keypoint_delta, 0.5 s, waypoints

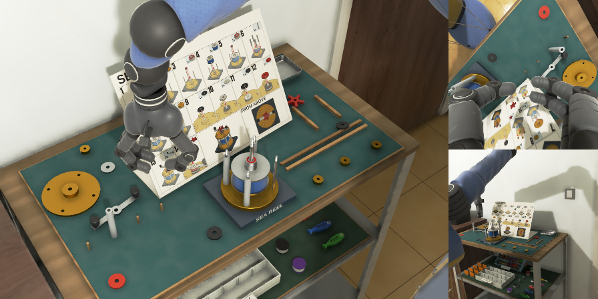R -126 869 790, 1 100 0, -99 1 17, 24, tips 0 -24 159, 15 23 160, -15 23 160. Base. Camera 1039, 1 72 69, 100 -1 0

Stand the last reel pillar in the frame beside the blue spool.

R403541443493500503502499501i500500500m500500500 B500500500
